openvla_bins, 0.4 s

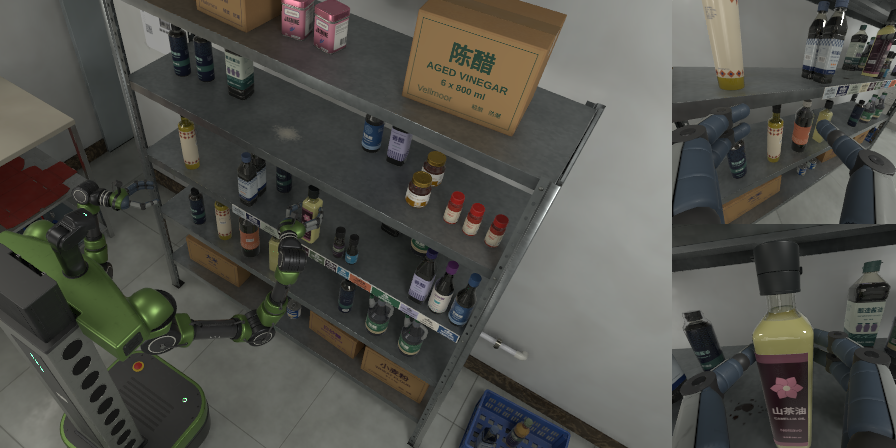R -88 -53 1814, 50 -61 61, 86 42 -29, 51, tips 0 -33 144, 12 35 146, -12 35 146. L -698 -116 2006, 89 -21 41, 43 70 -58, 73, tips 0 45 146, 12 -45 147, -12 -45 147. Base. Camera 2442, 8 -67 -74

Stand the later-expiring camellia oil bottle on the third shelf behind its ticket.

147 106 154 128 128 128 74 128 128 128 128 128 128 128 128 128 128 128 128 128 128 128 148 128 128 128 128 128 128 128 128 128 128 128 128
